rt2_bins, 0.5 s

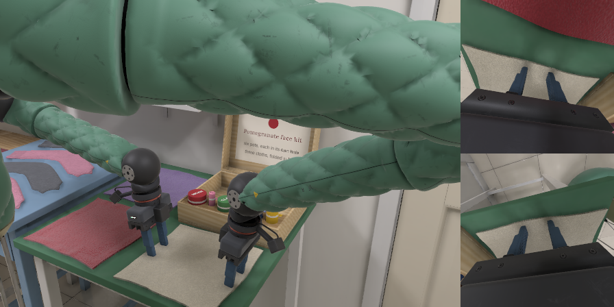R 507 -294 776, 0 14 -99, -100 -1 0, 41. L 511 -77 776, 1 -14 -99, 100 1 0, 39. Base. Camera -117 -612 1337, 82 44 -37, 47 -88 1

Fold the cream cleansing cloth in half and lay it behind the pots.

0 128 128 128 129 128 128 175 128 129 127 128 128 128 175 128 128 128
